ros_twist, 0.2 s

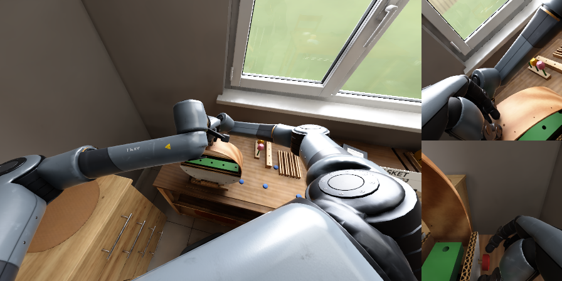R 545 -107 137, -39 45 -80, 78 62 -3, 21, tips 16 20 124, 26 72 125, 6 44 73, -13 40 65. L 431 -160 331, -1 0 -100, -73 68 0, 5, tips 17 -36 123, 25 -58 124, 6 -58 124, -13 -40 67. Base. Head -22 51. Camera 119 -28 744, 59 -24 -77, -38 -93 0

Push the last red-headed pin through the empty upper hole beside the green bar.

right_twist: {linear: {x: 0.076, y: -0.072, z: 0.037}, angular: {x: 0.05, y: 0.02, z: 0.00}}
right_gripper: {position: 0.023}
right_thumb: {thumb_x: 0.000, thumb_y: 0.000, thumb_z: 0.000}
right_index: {index_x: 0.000, index_y: 0.000, index_z: 0.000}
right_middle: {middle_x: 0.000, middle_y: 0.000, middle_z: 0.000}
right_ring: {ring_x: 0.001, ring_y: -0.003, ring_z: 0.006}
left_twist: {linear: {x: 0.000, y: 0.001, z: 0.050}, angular: {x: 0.00, y: 0.00, z: 0.00}}
left_gripper: {position: 0.008}
left_thumb: {thumb_x: 0.000, thumb_y: 0.000, thumb_z: 0.000}
left_index: {index_x: 0.000, index_y: 0.000, index_z: 0.000}
left_middle: {middle_x: 0.000, middle_y: 0.000, middle_z: 0.000}
left_ring: {ring_x: 0.000, ring_y: 0.000, ring_z: 0.000}
cmd_vel: {linear: {x: 0.000, y: 0.000}, angular: {z: 0.00}}
head: {pan: 0.00, tilt: 0.00}
